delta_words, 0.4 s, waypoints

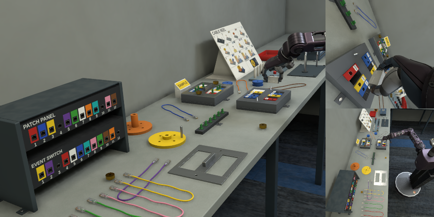R 427 407 1501, 20 90 39, -85 -5 53, 38, tips 13 14 104, 20 65 106, 6 65 105, -8 36 48, -18 34 44. Base. Camera 529, -2 32 95, 100 8 0

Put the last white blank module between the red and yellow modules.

R left 2 down 4 near 5 tipaway 5 tipright 4 close 15t500507499i500496500m500496499r500500500l500500500
